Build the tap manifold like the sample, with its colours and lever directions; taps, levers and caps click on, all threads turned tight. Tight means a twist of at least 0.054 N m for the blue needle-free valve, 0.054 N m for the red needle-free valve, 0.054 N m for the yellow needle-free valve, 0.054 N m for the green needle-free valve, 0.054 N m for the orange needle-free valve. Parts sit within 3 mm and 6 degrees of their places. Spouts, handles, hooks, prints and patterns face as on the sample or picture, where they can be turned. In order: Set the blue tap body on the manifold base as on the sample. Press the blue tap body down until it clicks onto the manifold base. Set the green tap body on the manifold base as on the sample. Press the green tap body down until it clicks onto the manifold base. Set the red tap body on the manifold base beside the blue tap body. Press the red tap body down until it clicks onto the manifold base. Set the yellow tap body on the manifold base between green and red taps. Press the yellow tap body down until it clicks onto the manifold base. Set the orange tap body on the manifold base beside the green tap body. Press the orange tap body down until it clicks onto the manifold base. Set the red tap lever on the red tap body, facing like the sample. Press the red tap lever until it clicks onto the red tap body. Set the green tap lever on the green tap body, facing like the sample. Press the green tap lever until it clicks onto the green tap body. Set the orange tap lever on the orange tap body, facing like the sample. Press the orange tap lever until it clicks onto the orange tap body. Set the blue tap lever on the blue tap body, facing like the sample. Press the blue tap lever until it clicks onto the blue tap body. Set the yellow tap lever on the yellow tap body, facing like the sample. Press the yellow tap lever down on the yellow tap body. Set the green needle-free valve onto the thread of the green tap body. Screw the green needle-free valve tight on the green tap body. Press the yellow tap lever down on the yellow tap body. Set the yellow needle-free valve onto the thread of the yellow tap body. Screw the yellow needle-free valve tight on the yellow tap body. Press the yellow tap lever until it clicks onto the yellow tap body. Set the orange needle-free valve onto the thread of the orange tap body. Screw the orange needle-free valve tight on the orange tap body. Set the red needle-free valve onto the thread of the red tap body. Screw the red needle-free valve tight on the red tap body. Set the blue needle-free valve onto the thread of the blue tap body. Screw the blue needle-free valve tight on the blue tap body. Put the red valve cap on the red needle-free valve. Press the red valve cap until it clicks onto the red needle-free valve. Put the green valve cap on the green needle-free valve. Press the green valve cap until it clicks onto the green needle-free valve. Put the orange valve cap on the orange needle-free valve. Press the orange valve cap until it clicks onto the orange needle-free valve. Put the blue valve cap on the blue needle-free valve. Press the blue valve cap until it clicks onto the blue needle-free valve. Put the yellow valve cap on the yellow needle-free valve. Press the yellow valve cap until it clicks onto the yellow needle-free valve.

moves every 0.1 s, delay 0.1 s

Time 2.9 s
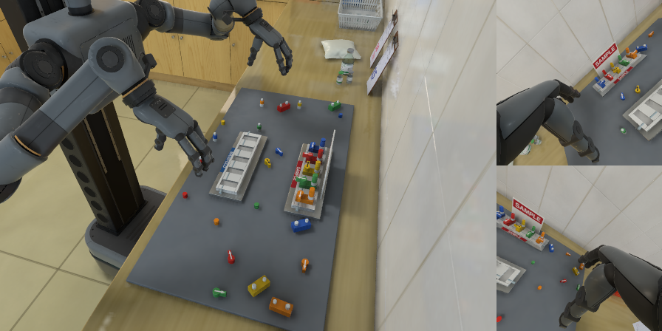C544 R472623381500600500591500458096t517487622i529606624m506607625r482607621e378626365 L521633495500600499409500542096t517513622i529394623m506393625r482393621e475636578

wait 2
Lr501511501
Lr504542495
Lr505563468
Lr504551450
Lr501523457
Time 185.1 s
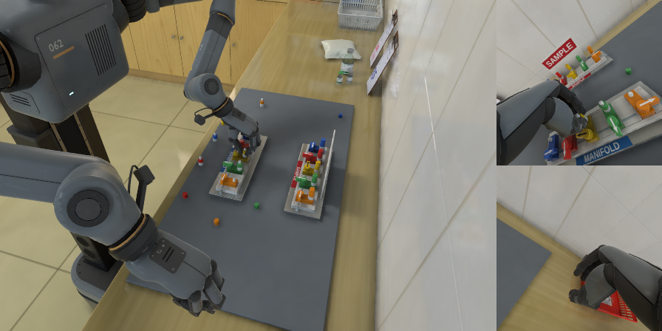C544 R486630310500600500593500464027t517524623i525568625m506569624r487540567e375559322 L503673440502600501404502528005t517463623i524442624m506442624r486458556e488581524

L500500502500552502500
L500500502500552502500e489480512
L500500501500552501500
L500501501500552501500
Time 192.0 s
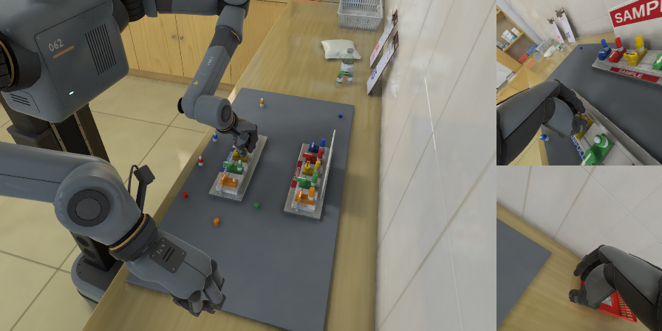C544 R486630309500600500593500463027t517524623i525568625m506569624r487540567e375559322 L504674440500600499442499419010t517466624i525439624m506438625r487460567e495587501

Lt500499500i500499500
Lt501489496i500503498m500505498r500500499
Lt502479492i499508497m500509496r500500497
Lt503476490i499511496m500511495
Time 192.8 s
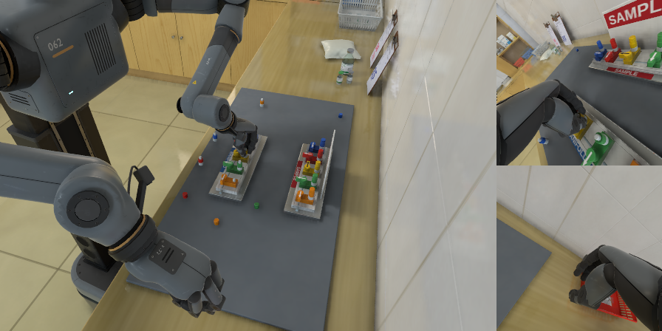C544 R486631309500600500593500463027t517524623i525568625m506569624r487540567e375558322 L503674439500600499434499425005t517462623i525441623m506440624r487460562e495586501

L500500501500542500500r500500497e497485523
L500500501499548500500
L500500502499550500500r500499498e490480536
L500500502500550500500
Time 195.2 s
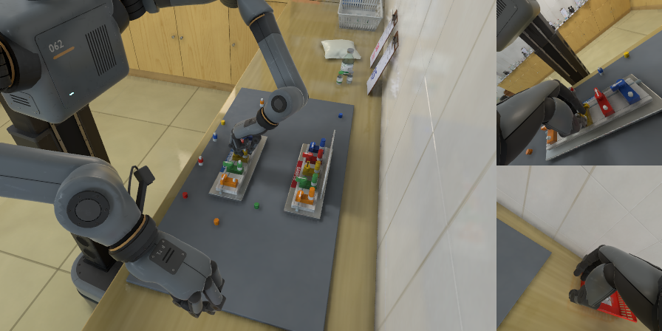C544 R486630309500600500593500463027t517524623i525568625m506569624r487540567e375559322 L504675440500600498598500479004t517462623i525442624m506440624r486457556e496575494

L499500499500505500500
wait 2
Lt501481492i499508497m500509495
Lt500494498i500503499m500503499
Lt500501500i500499500m500499500
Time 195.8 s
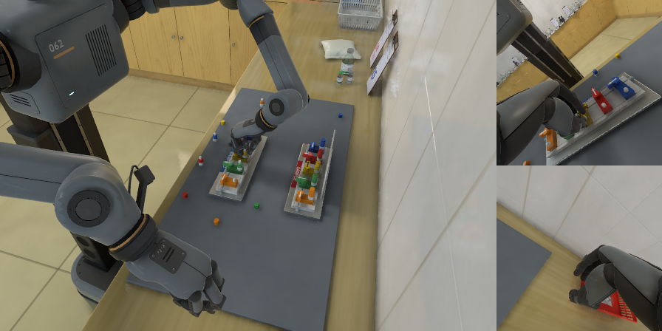C544 R486630309500600500593500463027t517524623i525568625m506569624r487540567e375559322 L504675440500600498596500471005t517463623i525442624m506440624r486457556e496575491

Lt500501500i500499500m500499500
Lt500501500i500498500m500498500
Lt500501500i500498500m500498500
L500499500t500502500i500497500m500497500
L500497500t499507500i501493500m500495500r500501504
L500494500500498500500t499508500i501494501m500497501r500503506
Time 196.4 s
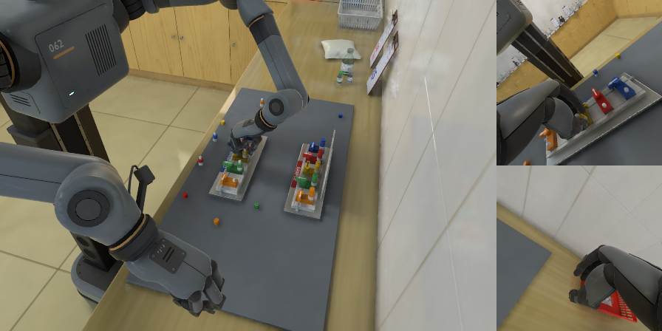C544 R486630309500600500593500463027t517524623i525568625m506569624r487540567e375559322 L504674440500600498596500471012t517466623i525438624m506436624r486457556e496575491

L500496501500490500500t500505500i500497501r500502507
L499499501500480500500t500502500r500501506e499497515
L499500502500465500500r500500504
L499500502500453500500r500500503
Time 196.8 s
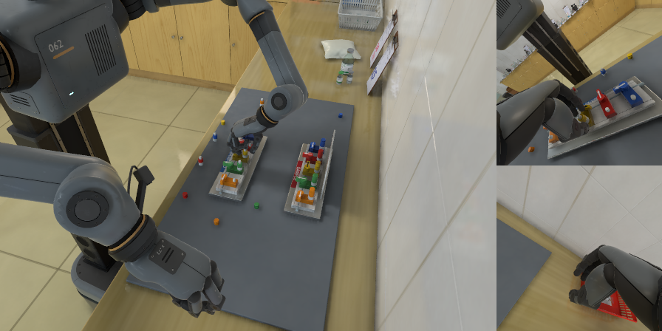C544 R486630309500600500593500463027t517524623i525568625m506569624r487540567e375559322 L504673440500600499600500492022t517472623i525433625m506434625r487460564e495574495

L499500502500447500500
L498500501499445500500e488492545
L498499501499445500500
L498499500500445500500
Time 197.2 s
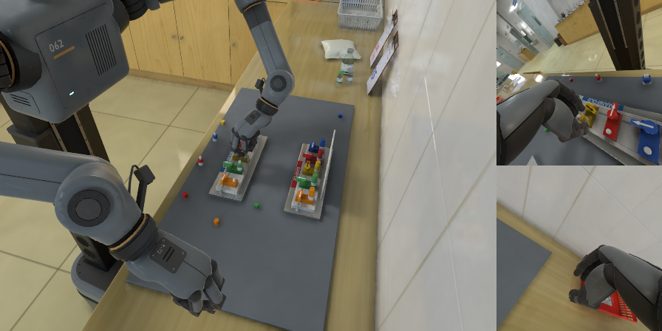C544 R486630310500600500593500464027t517524623i525568625m506569624r487540567e375559322 L504673441501600499575500566022t517473623i525434625m506434625r487460566e492572512

L498500500500445500500
L498500500499445500500
L498500499499446499500
L499499498499445499500
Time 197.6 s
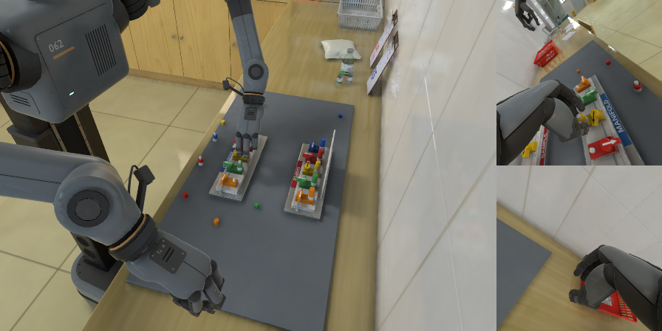C544 R486630310500600500593500463027t517524623i525568625m506569624r487540567e375559322 L504673441500600499504501600022t517473623i525434625m506434625r487460566e485568527

L499498497499445500500e498494500
L499499498500445500500e500512505
L499501500501445500500e504529504
L499502502501445500500
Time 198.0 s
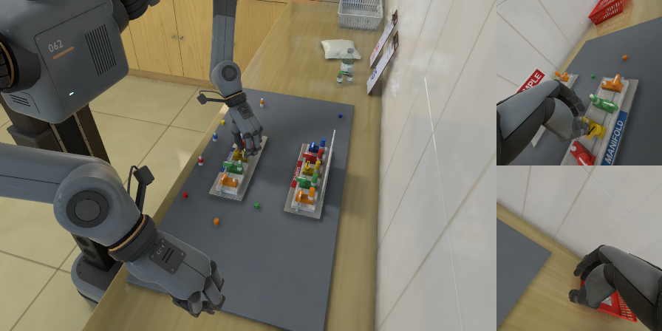C544 R486631309500600500593500463027t517524623i525568625m506569624r487540567e375559322 L503672440500600499430501571022t517473623i525434625m506434625r487460566e483567529

L500501500501445499500
L500500498501446499500e521518461
L500500497501446500500
L501500498501446499500e516517457
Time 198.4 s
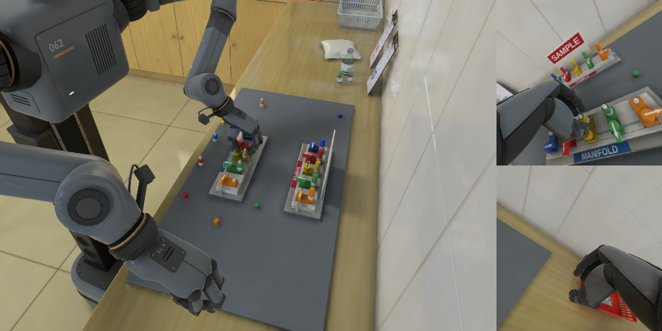C544 R486630310500600500593500463027t517524623i525568625m506569624r487540567e375559322 L503673440500600498400500497022t517473623i525434625m506434625r487460566e490577520

L500501499501446500500
L500502499501448500500e507520466
L500503499501458500500e505511471
L500502499501472500500
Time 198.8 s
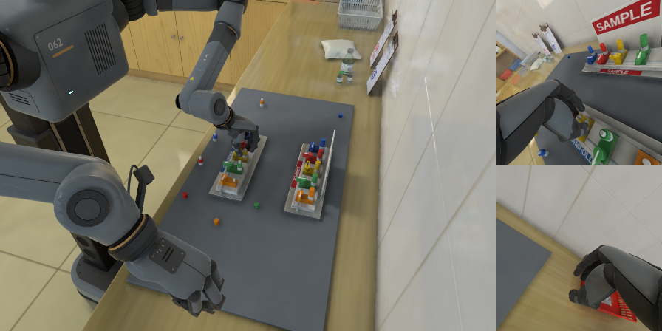C544 R486630309500600500593499463027t517524623i525568625m506569624r487540567e375558322 L503673440500600498431499428022t517473623i525434625m506434625r487460566e494585505

L500500499501486500500
hold
L499501500500499500500
hold
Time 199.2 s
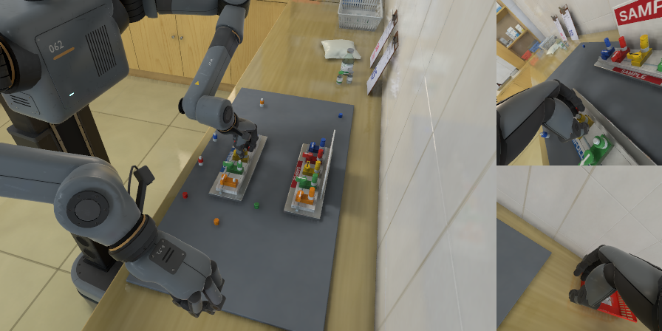C544 R486630309500600500593499463027t517524623i525568625m506569624r487540567e375559322 L503674440500600499446500416022t517473623i525434625m506434625r487460566e495587500

L500500500
Lt500498500i500503500m500504500
Lt500496500i500505500m500506500
Li500505500m500506500
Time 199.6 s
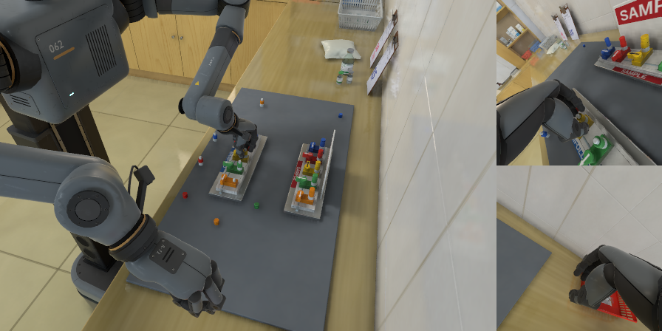C544 R486630309500600500593500463027t517524623i525568625m506569624r487540567e375559322 L503674440500600499446499416019t517472623i525435625m506436625r487460566e495587500

Lt500496501i499505500m500506500
Lt500497500i499505500m500506499
Lt500496500i499506500m500501499
Lt500494500i500501500
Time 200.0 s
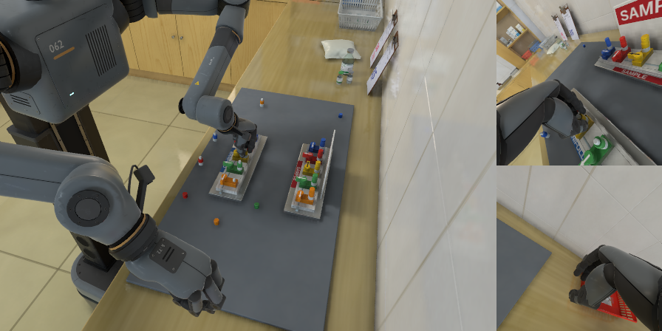C544 R486630310500600500593500463027t517524623i525568625m506569624r487540567e375559322 L503674440500600499446499416010t517467624i525441625m506441625r487460566e495587500

Lt500495498i500503498m500504498
Lt502486495i499509496m500510496r500500498
Lt502481493i499512496m500513495r500500497
L500500500500502500500t502482493
L500499500500509500500r500500497
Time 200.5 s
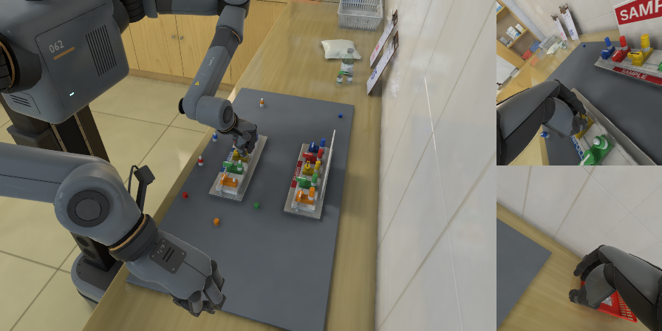C544 R486630309500600500593500463027t517524623i525568625m506569624r487540567e375559322 L503674440500600499446499416006t517465623i524442625m506442624r487460565e495587500

L500500499500518500500m500510495r500500497e500491505
Re501498500 L499500499500531500500
L499499500499543500500t502480493i499511496r500500497
L499500500499548500500t503478491i499513495m500512494
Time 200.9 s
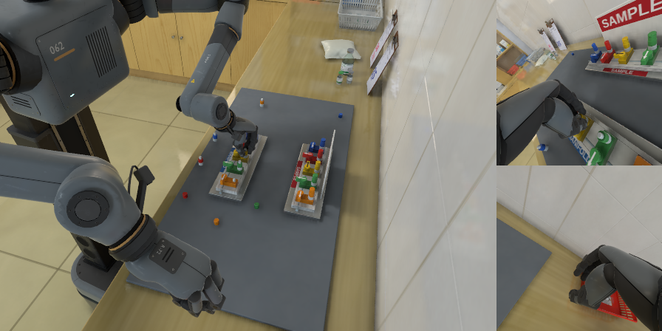C544 R486630309500600500593500463027t517524623i525568625m506569624r487540567e375559322 L503674440500600500425500434006t517465623i524442625m506443625r487460561e495583502

L498500500499549500500t503475490m500513494r500499497
L498500501500550500500t504474489i499514494m500513493e487485536
L498500501500550500500r500499498
L498500501500549501500r500499499
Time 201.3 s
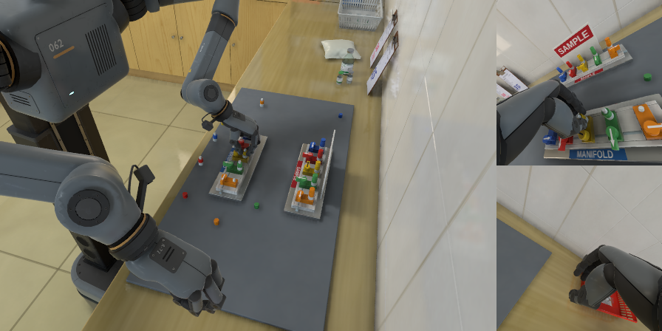C544 R486630310500600500593500464027t517524623i525568625m506569624r487540567e375559322 L503674440501600499400501501005t517465623i524443625m506443625r487459558e491577516

L498500501499549501500
L499500502499550500500
L499500502500550500500e486493521
L499500502500549501500
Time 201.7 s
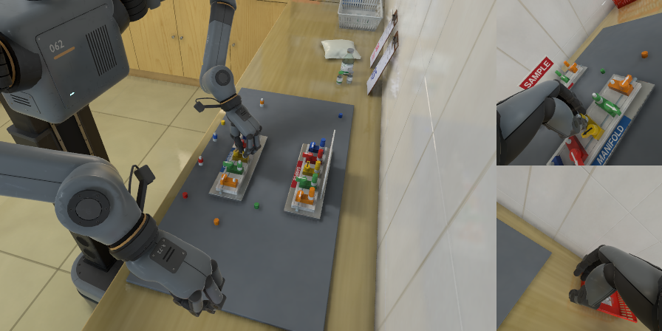C544 R486630310500600500593500463027t517524623i525568625m506569624r487540567e375559322 L503674440501600499427501568005t517464623i524443625m506443625r487458557e483572530

L500500501499549501500
L500500501500549501500
L500499501500549500500e515487468
L500499501500549500500e514503474
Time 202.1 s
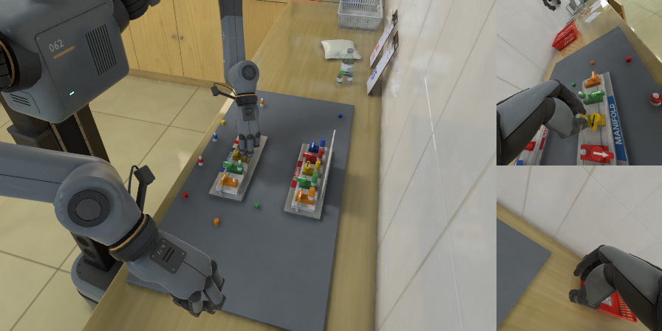C544 R486630309500600500593500463027t517524623i525568625m506569624r487540567e375559322 L504674441501600499493501600005t517464623i524442625m506442625r487458557e484566527

L500500501501549501500e513518481
L501500501501549501500e514522477
L501500501501549500500
L501500501500549500500
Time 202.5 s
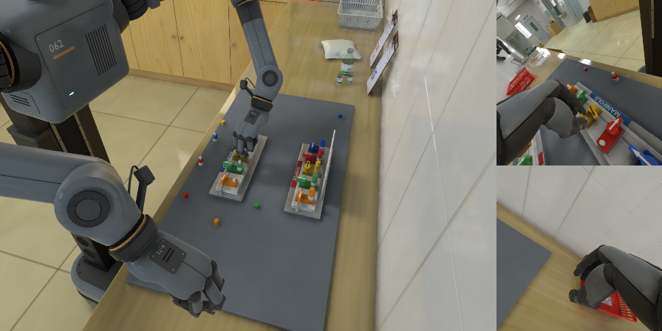C544 R486630309500600500593499463027t517524623i525568625m506569624r487540567e375559322 L504674441501600498563501578005t517464623i524442625m506443624r487458557e490571517

L501500501501549500500
L501500501501549500500
L501499501501546500500t501476489i499517493m500512494r500499499
L501499501501536500500
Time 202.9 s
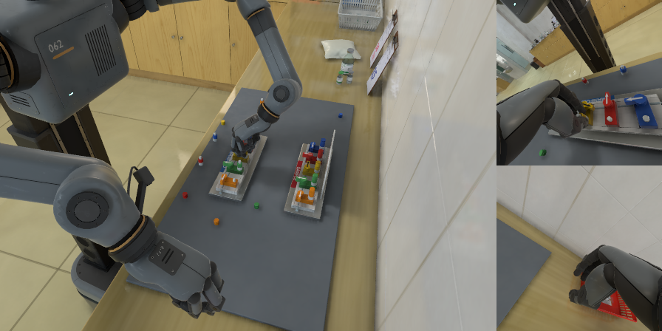C544 R486631309500600500593500463027t517524623i525568625m506569624r487540567e375559322 L504675440501600498599500515004t520463623i525441625m506444624r487458557e495574501

L501499502500525500500t497477490
L501499502500513500500
hold
Lt494478490i498519492m500508495
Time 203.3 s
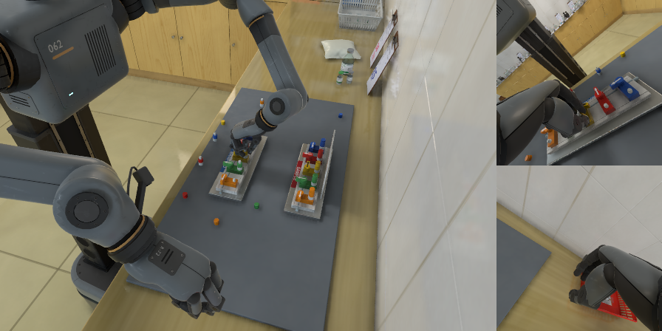C544 R486631309500600500593500463027t517524623i525568625m506569624r487540567e375559322 L504675439500600498597500476002t523462622i525440625m506446624r486457556e496575492

hold
Lt494483493i499514495m500506497
Lt498494498i500505498m500502499
Lt500501500i500499500m500499500
Li500499500m500499500
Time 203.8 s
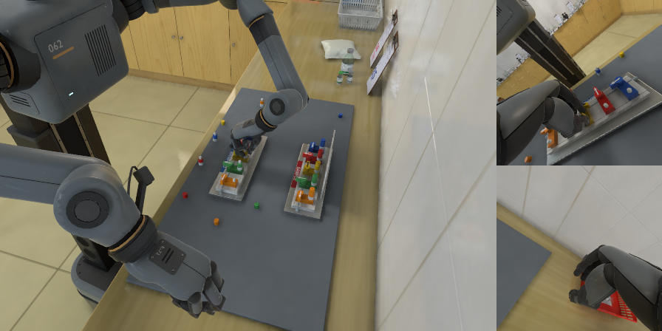C544 R486630309500600500593500463027t517524623i525568625m506569624r487540567e375559322 L504675439500600498597500475003t524463622i525439625m506446624r486457556e496575492

Lt499502500i500499500m500498500
Lt499503500i500499500m500498500
Lt498506500i500497499m500493499r500501502
Lt496506501i500497499m500490500r500501505
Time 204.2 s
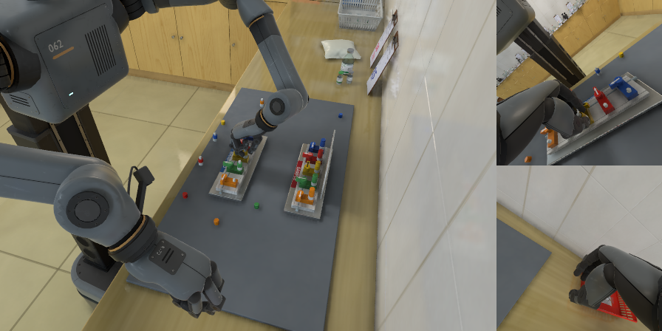C544 R486631309500600500593500463027t517524623i525568625m506569624r487540567e375559322 L504675439500600498597500475009t523466623i525437625m506444624r486457556e496575492

Lt495504501i500498499m500490500r500501505
Li500500501m500493501r500501505
Lt497504500i500497500r500501505
L499497499t498506500i500495500m500494501r500501504
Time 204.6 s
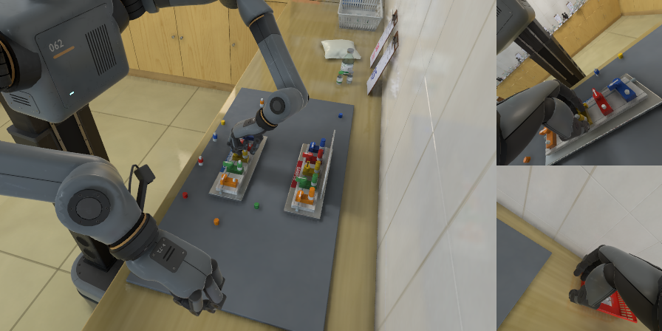C544 R486630310500600500593499464027t517524623i525568625m506569624r487540567e375559322 L504675441500600498597500475020t518471623i525434625m506433624r487459562e496575492

R499500499 L499494499t499506500i501494500r500501503
L498488500500499500500i500497500m500495500
L496484502500496500500m500499500
R500499501 L491486505500488500500m500501500r500500501
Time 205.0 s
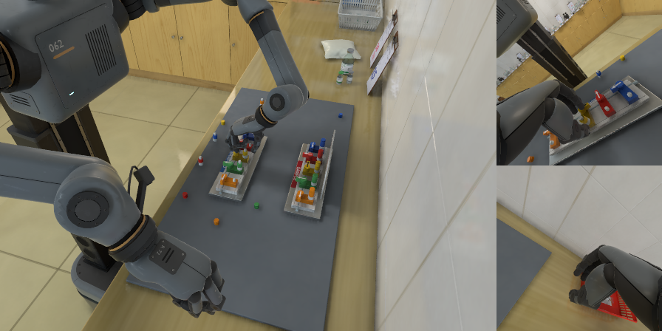C544 R486630309500600500593500464027t517524623i525568625m506569624r487540567e375559322 L504671440500600498597500477031t517477623i526429625m506428624r487460566e495573493

L485493508500482500500e496487523
L483502509500480500500m500501500e496493524
L485509508500482500500e497504523
L491511505500489500500e498509518
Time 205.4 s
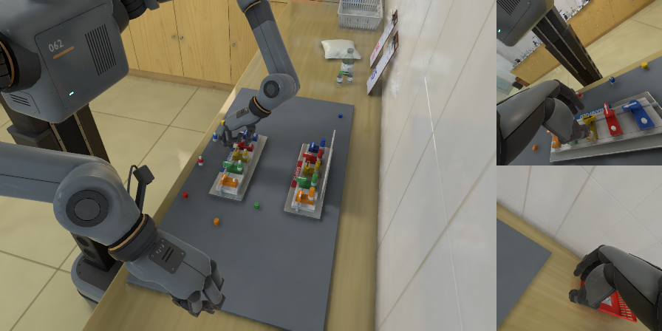C544 R486630309500600500593499463027t517524623i525568625m506569624r487540567e375559322 L498669443501600499600499502031t517477623i526429625m506429625r487460567e494569502

L497507502e500510508
L499503500e500505503
Le500501501
hold
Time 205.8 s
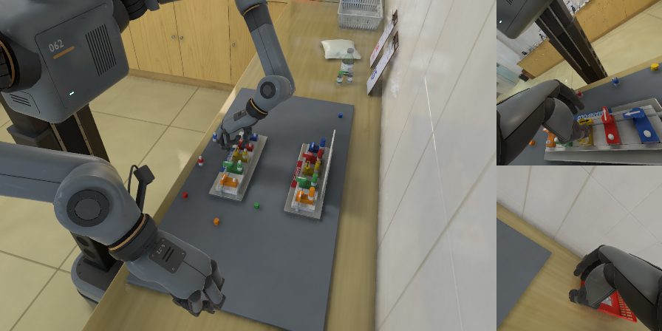C544 R486630309500600500593500463027t517524623i525568625m506569624r487540567e375559322 L496672444501600499600499508031t517477623i526429625m506429625r487460567e494572506

hold
L497500498500497501500t500498500i500502500m500502500
L494500495500494501500t500497500r500500499
L490500492499492500500t500499500r500500499
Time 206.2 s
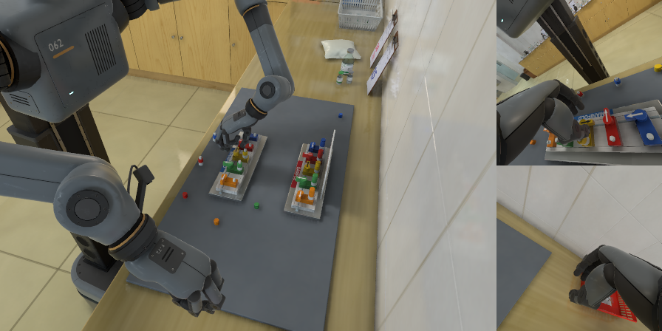C544 R486630309500600500593499463027t517524623i525568625m506569624r487540567e375558322 L495672444500600499599500511029t517476623i526430625m506430624r487460567e494572507

L488500490499491500500t500497500i500502500m500502500
L490501492500493500500t499500500i500501500m500501500r500500501
L493502495500496500500i500499500r500500501
L497501498500498500500t500501500i500499500
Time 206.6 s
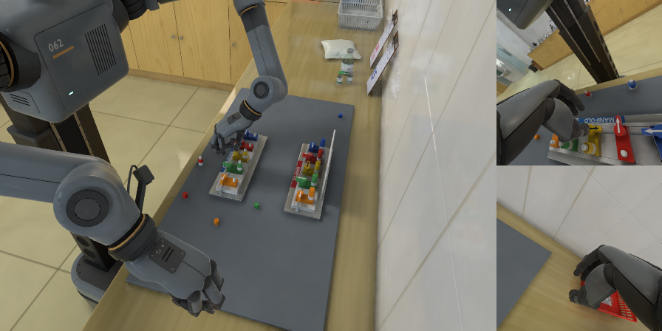C544 R486630309500600500593499463027t517524623i525568625m506569624r487540567e375558322 L491672440500600498598500522025t517474623i525432625m506432624r487460567e493572508

hold
hold
hold
L500502500
L500505500
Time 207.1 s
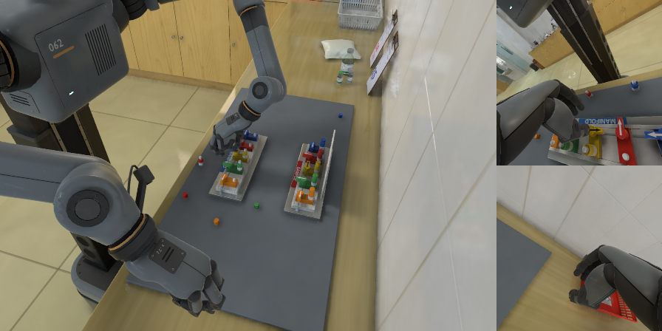C544 R486630309500600500593499463027t517524623i525568625m506569624r487540567e375558322 L491672440500600498597500523027t517475623i526431625m506432624r487460567e493572508

L500507499
L501508499
L501511499
L501514499t498501501
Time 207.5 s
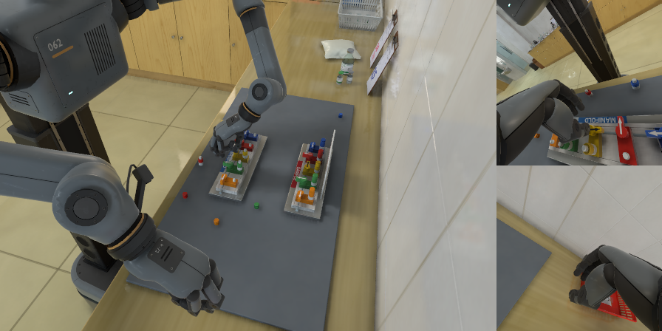C544 R486630310501600500593499463027t517524623i525568625m506569624r487540567e375558322 L491673439501600498597499524026t518474623i526431625m506432624r487460567e494573507

L501516499
L502517500t496502501
L501517500
L501517500499501503500t493503501
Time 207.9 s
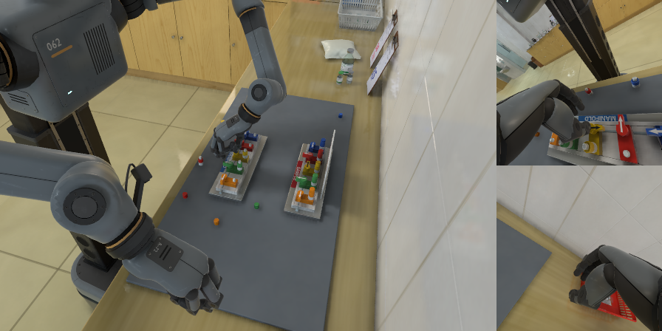C544 R485630310501600500593499464027t517524623i525568625m506569624r487540567e375558322 L491674439503600499597498524024t521473623i526431625m506432624r487460567e494573506

L503502499500500500500t493505501i500499500m500499500
Lt492506502
L502502498499500502500
R500500500 Lt501500500
